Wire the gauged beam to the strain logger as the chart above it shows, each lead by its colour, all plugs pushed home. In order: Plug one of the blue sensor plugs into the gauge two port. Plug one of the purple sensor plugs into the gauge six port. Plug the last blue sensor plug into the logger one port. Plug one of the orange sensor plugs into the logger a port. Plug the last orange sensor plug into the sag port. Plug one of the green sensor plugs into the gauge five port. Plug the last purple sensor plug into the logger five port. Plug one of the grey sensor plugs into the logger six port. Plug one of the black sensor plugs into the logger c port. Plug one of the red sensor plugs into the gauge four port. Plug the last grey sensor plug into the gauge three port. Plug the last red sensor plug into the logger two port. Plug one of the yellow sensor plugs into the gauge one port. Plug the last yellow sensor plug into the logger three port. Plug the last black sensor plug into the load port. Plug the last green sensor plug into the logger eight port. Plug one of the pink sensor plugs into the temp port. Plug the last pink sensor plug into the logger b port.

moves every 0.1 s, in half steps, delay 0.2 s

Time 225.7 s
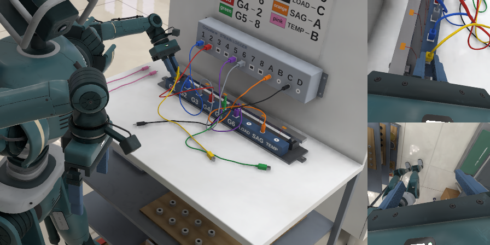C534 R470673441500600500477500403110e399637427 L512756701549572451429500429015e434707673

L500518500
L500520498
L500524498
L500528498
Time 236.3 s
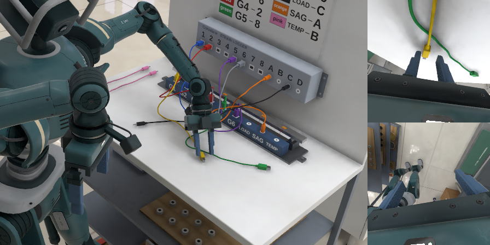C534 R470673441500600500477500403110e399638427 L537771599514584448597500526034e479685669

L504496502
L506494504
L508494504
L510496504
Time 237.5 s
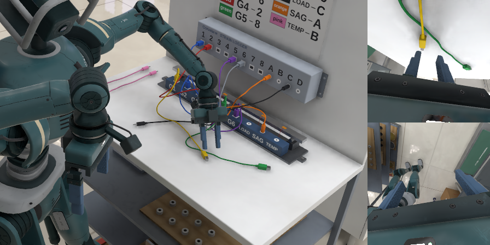C534 R470673441500600500477500403110e399638427 L541764601515584448596500527034e479684669

hold
hold
hold
hold
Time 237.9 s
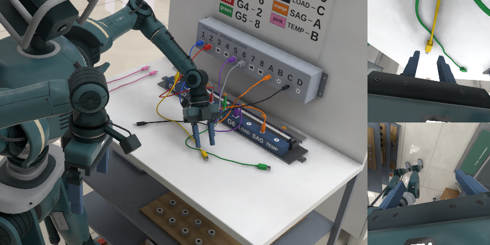C534 R470673441500600500477500403110e399638427 L537765603519584449593500536043e473684672

hold
L498488502494500498500
L498478504488500496500
L494476506482500493500
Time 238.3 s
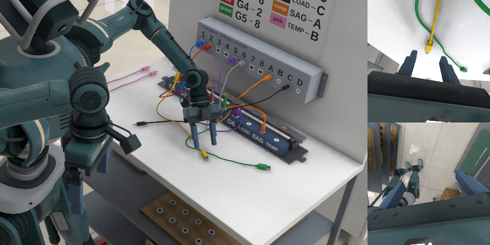C534 R470673441500600500477500403110e399638427 L537765603519584449593500536050e473684672

L494480506478500491500
L496492504478500491500
L498506502480500491500
L500518498486500495500
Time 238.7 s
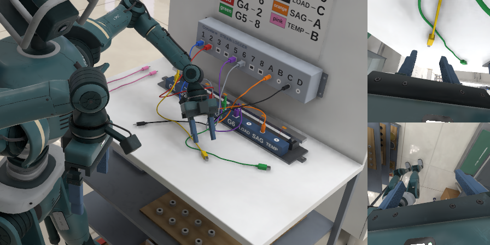C534 R470673441500600500477500403110e399638427 L536760604524575438593500536050e467684674

L500522498
L500516498498500500500
hold
L500500500
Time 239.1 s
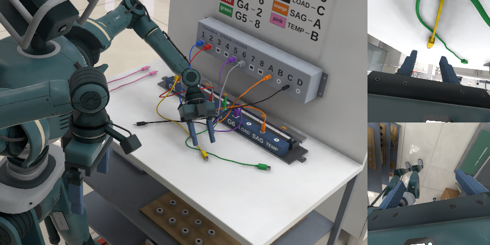C534 R470673441500600500477500403110e399638427 L536764604526569432593500536050e467684674

hold
L502502498500500498471
L504512490
L505524484
L503522486
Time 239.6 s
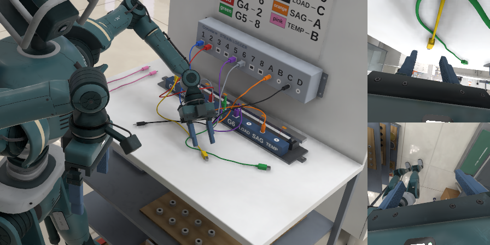C534 R470673441500600500477500403110e399638427 L536764603527568432593500536045e468684674

L502514494
L500512498
L500516500
L502518502
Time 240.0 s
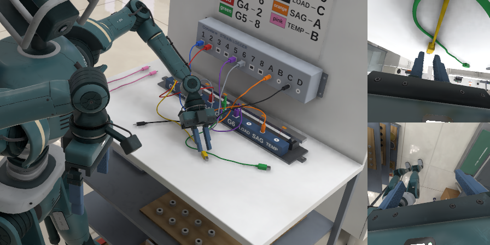C534 R470673441500600500477500403110e399638427 L537768601527568432593500536021e471686672

L502518502
L500514500
L500508500
L500504500
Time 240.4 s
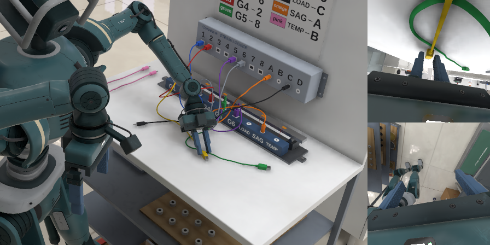C534 R470673441500600500477500403110e399638427 L537772601527568432593500536021e473687671

hold
hold
hold
hold
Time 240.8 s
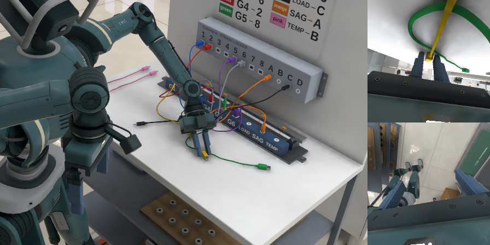C534 R470673441500600500477500403110e399638427 L537773601527568432593500536021e474687671

L502500500500500500479
hold
hold
hold
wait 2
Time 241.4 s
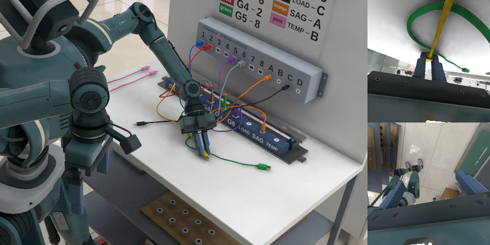C534 R470673441500600500477500403110e399638427 L537773601527568432593500536013e474687671

L498480500
L498458502
L499436514500496502500
L497422526500492506500
L496418542503482514500
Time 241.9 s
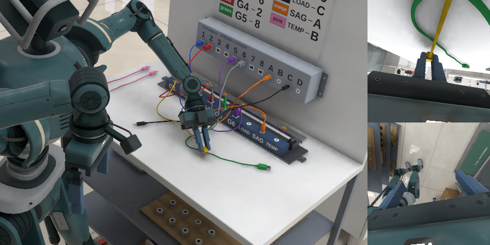C534 R470673441500600500477500403110e399638427 L537767601527568432593500536013e471686672

L494424554503472524500
L492432560499464530500
L492440564495460534500
L492446566489458532500
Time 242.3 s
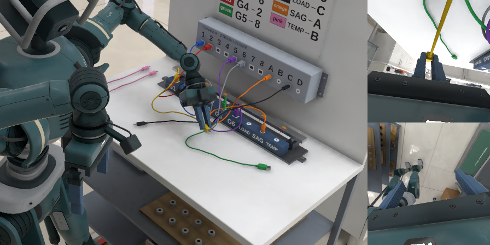C534 R470673441500600500477500403110e399638427 L536750611528573438586510551013e459682676

L495450568487458532500e456500506
L495454568483458531500e458502502
L494456566479458529500e462504499
L494460564475456525500
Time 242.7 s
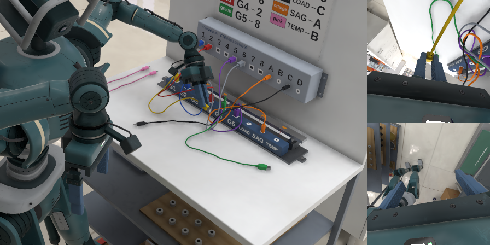C534 R470673441500600500477500403110e399638427 L535739625529575441561533572013e448681678

L496464564473456521500
L496466564471456517500
L496468564469456515500
L496470564466456511500
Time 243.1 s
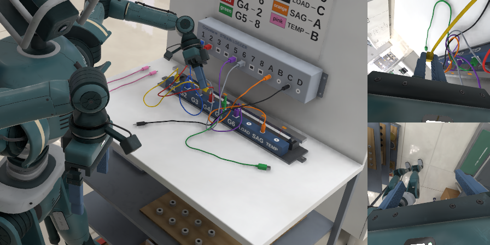C534 R470673441500600500477500403110e399638427 L534730639536570438529555579013e440682678

L498472562466456507500
L498474562466454503500
L498474562466454499500
L500476562466454495500e456526490
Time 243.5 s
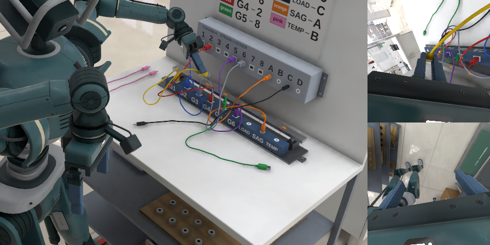C534 R470673441500600500477500403110e399638427 L533724653552558437499574567013e431682678

L500480562466454493500e453544486
L500482560468452489500e451562480
L500482560470452487500e451570474
L504484558471452483500e459568471
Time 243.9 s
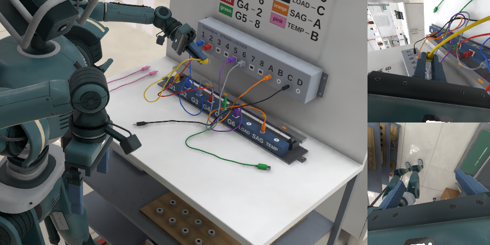C534 R470673441500600500477500403110e399637427 L533719666574541446482588543013e421687675

L506488556473452479500
L506492558475452477500
L506494556477452477500
L510498554481454477500
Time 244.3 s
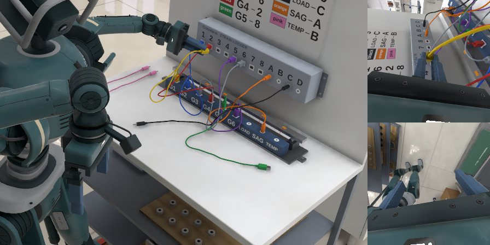C534 R470673441500600500477500403110e399637427 L534716678593521470484597518013e413701670

L514502550485460479500
L518508543489472484500
L517514533494482490500
L511510520
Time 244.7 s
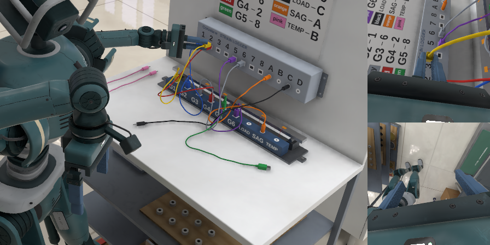C534 R470673441500600500477500403110e399637427 L537716689600503499497600502013e410713664

hold
L500500500
hold
hold
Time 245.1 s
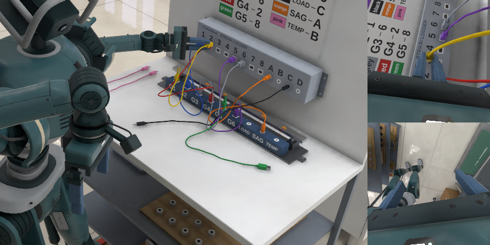C534 R470673441500600500477500403110e399637427 L539718693600501504499600500013e413718663

hold
L502512502
L504526504
L508538506
L510538508500498500500
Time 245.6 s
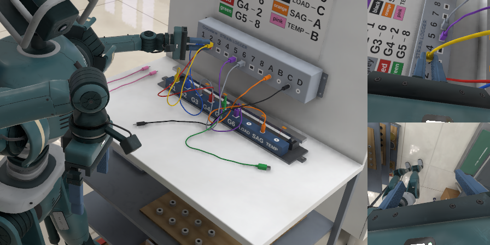C534 R470673441500600500477500403110e399637427 L539719693600501504499600500013e414718662

L512532510
L510522512
L510512512
L510504510
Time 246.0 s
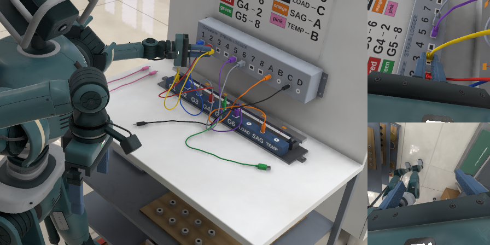C534 R470673441500600500477500403110e399637427 L541726694600500505500600500013e417724660

L510500508
L508500508
L508500508
L506500508
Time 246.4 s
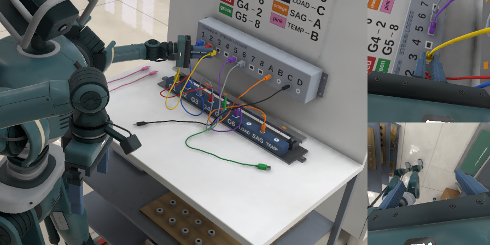C534 R470673441500600500477500403110e399637427 L543727696600501505499600500013e420725660

hold
hold
L504500504
hold
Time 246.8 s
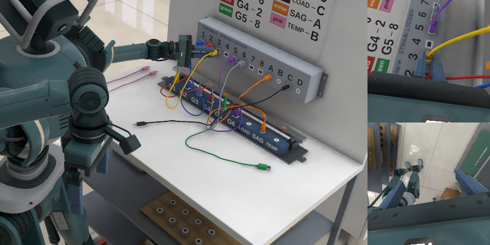C534 R469673441500600500477500403110e399637427 L544727697600500504500600500013e422726661

hold
L506502508
L510502512
L513504514498500500500
L515504513
L515504515
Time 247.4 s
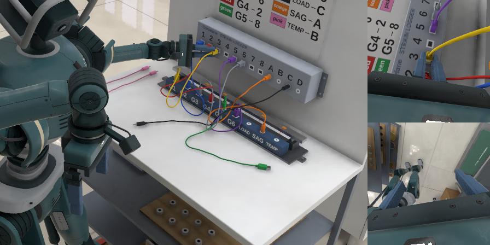C534 R469673441500600500477500403110e399637427 L545727698600500504500600501013e423726661

L517504517
hold
hold
hold
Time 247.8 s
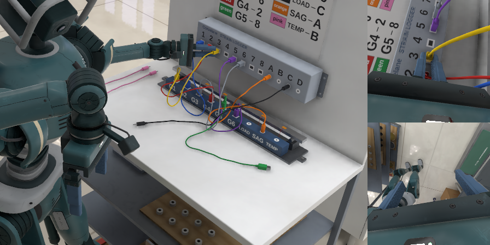C534 R469673441500600500477500403110e399637427 L546727699600499503501600500013e425726661

hold
L504502506500498502512
L500500502
hold
hold
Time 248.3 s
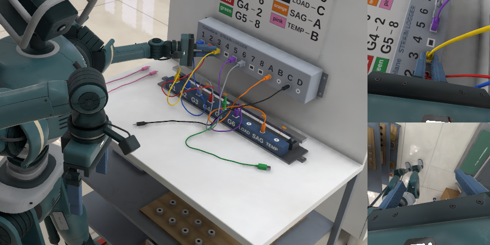C534 R469673441500600500477500403110e399637427 L546727700600499504501600500015e425726661

L500500500
hold
hold
hold
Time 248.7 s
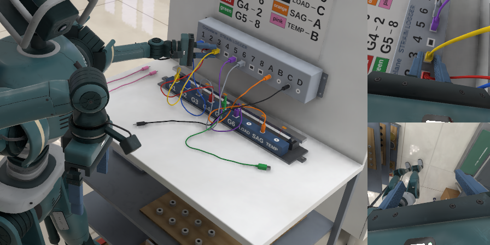C534 R470673441500600500477500403110e399637427 L546727699600500505500600500025e424725662

L480500501
L458500498
L434492488498504504500e436480490
L419482477496508508500e418458495
L414480459493518518500e410420505
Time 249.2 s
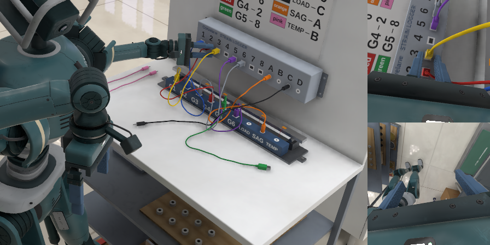C534 R470673441500600500477500403110e399637427 L542727699600500505500600500025e420725660

L418484443487528530500e418390513
L423490431485534539500
L429498429488536542500
L435504430490540542500
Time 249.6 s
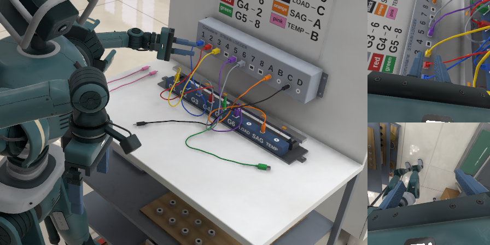C534 R470673441500600500477500403110e399637427 L524723692599513493486599495025e403710661

L439510430492542542500
L443514432494542544500
L448518434498544544500
L452522438500546544500
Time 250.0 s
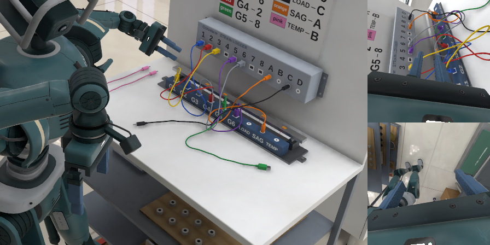C534 R470673441500600500477500403110e399637427 L510724677585540466456589495025e396688663

L456526442502546544500
L460530445504546544500
L462532447506548542500
L466536449507548540500
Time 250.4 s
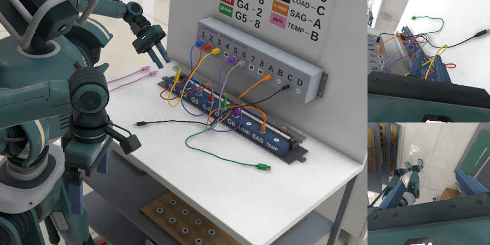C534 R470673441500600500477500403110e399637427 L499728664553563443431571513025e402674667

L470538453509548538500
L472540457511548536500
L477542461513548536525
L481548465515548533500
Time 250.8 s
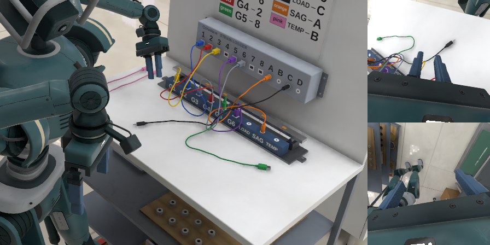C534 R470673441500600500477500403110e399637427 L492735653511575435423548542025e416667673

L483552467515550531500
L485556471517550531500
L489558474517548529500
L491562480517546525500
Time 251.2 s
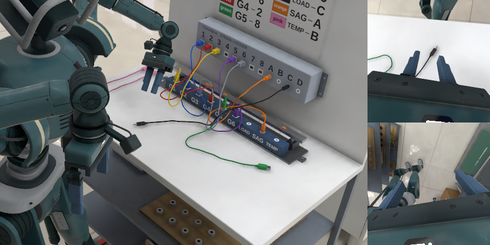C534 R470673441500600500477500403110e399638427 L487745645470579447435524572043e435668677

L493562486515542519500
L496556492511528514500
L498546496506514508500
L498526498
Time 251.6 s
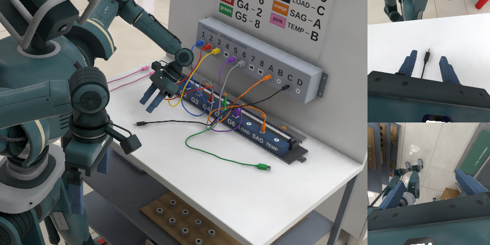C534 R470673441500600500477500403110e399638427 L484758641441575471461504592050e455677677

hold
L500500500500500498500
hold
L500502500500500500474
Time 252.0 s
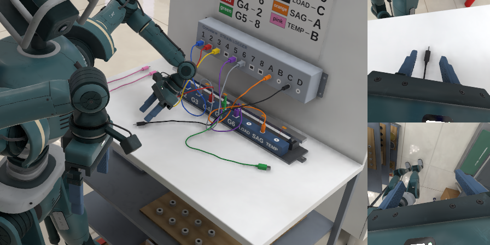C534 R470673441500600500477500403110e399637427 L484764640436574477467500594050e460681676

L494508498500500500500
L488516494
L490522496500500498500
L496526498
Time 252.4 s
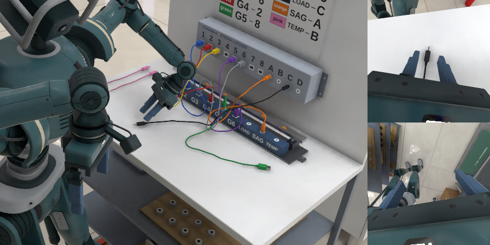C534 R470673441500600500477500403110e399637427 L483765640437574478467500594036e460681676

L500524500
L500520500
L500514500
L500510500
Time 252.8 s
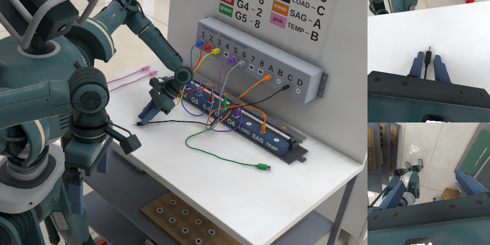C534 R470673441500600500477500403110e399638427 L482770640437575478467500594024e462682676

hold
hold
hold
L500502500
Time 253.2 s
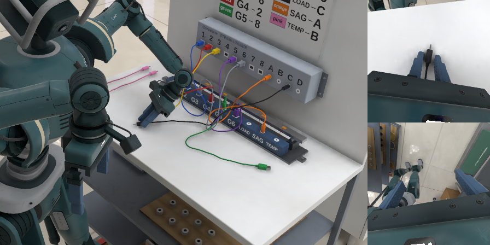C534 R470673441500600500477500403110e399637427 L482772640437575478467500594024e463683675

L500504500
L500504500
hold
hold
L500502500
L500500500500500500476
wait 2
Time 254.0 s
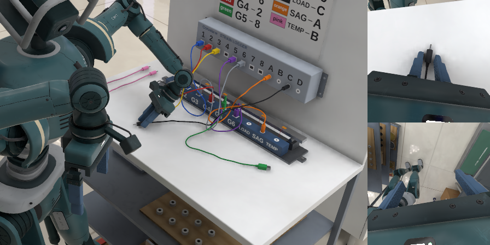C534 R470673441500600500477500403110e399637427 L482772640437575478467500594024e463683675

hold
hold
hold
L500496500
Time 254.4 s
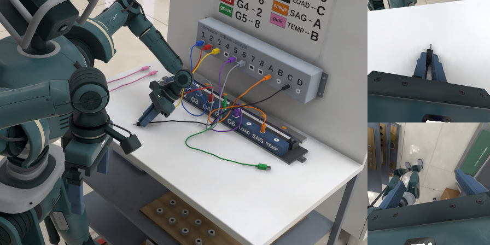C534 R470673441500600500477500403110e399638427 L482772640437575478467500594013e463683675

L500480500
L504460500
L520440495502500498500
L542428488504498492500
L563430484507494480500
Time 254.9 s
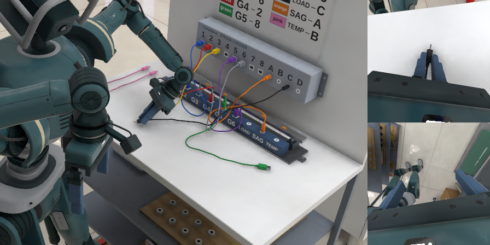C534 R470673441500600500477500403110e399637427 L482768640437575478467500594013e461681676

L581440481511490470500
L593450479515488461500
L599456478517486459500
L599462480518486457500
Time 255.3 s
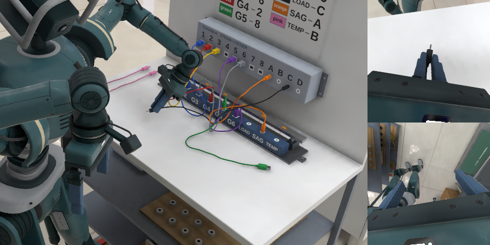C534 R470673441500600500477500403110e399637427 L495754637449584480463500593013e459679676

L601468480520486457500
L603472480522486457500
L603474482522486457500
L602478486524486457500
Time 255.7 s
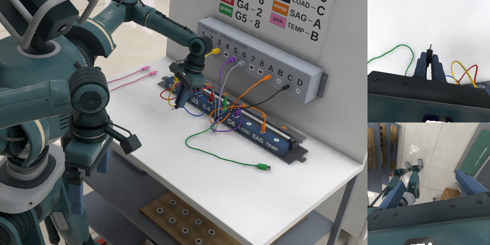C534 R470673441500600500477500403110e399637427 L516746632478597489454500589013e463680675

L602482488526486457500e551514480
L602484490526486457500e553514476
L602486494528486457500e555514472
L598492498531486459500
